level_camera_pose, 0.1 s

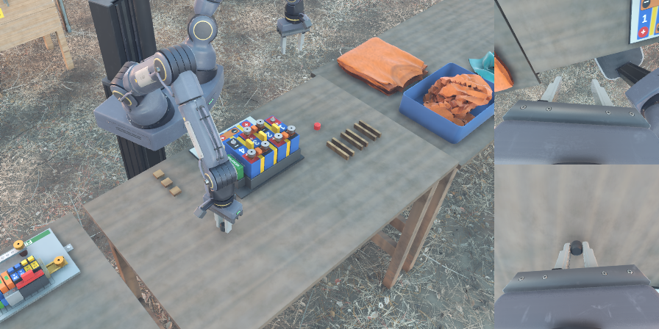R -69 1170 868, 0 100 0, -80 0 60, 23. L 167 996 1556, 0 100 0, -93 0 -36, 58. Base. Camera 1213, 0 72 69, 100 0 0
R483792467500600500420500560023 L542749639500600500407500464058 B500500500

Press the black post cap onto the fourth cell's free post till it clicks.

R484781474500600500415500553000
